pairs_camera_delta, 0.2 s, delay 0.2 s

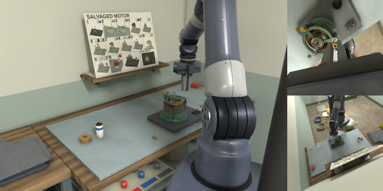R 189 -34 1064, 1 94 35, 94 -12 31, 12. Base. Camera 514, 0 -94 -35

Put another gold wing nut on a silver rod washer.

position x=-1 y=+12 z=+3 rotation rx=+0.1 ry=+0.0 rz=+0.0 grip=-12 | base forward=+0 left=+0 turn_left=+0.0
